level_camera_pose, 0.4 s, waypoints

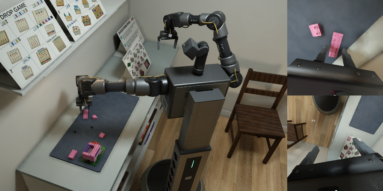R 225 968 1648, 0 100 0, -97 0 -22, 110. L -347 1420 1426, 0 100 0, -99 0 -11, 45. Base. Camera 2266, 4 66 75, 100 -6 0
R556742662500600500403500478110 L413855606500600500401500489045 B500500500

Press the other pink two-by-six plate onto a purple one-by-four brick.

L413861607
